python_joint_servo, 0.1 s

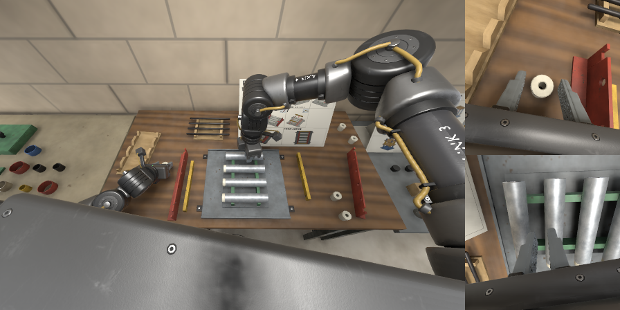R joints 96 -5 -114 92 -65 6 75, 469 14 113, 0 0 -100, -93 -36 0, 16. L joints -14 51 -30 130 18 -64 -132, 411 369 38, 70 12 -71, 17 -99 0, 48. Torso joints 820. Base. Head 10 57. Camera 119 13 662, 53 10 -84, 18 -98 0
right.servo_j([1.681, -0.082, -1.998, 1.597, -1.131, 0.101, 1.307])
right.gripper.move(0.016)
left.servo_j([-0.250, 0.894, -0.520, 2.272, 0.322, -1.110, -2.305])
left.gripper.move(0.048)
torso.move(0.820)
base.move(0.000, 0.000, 0.000)
head.move(0.181, 0.999)

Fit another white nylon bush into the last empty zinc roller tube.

right.servo_j([1.681, -0.082, -1.998, 1.596, -1.130, 0.102, 1.306])
left.servo_j([-0.248, 0.894, -0.521, 2.272, 0.320, -1.112, -2.302])
left.gripper.move(0.008)
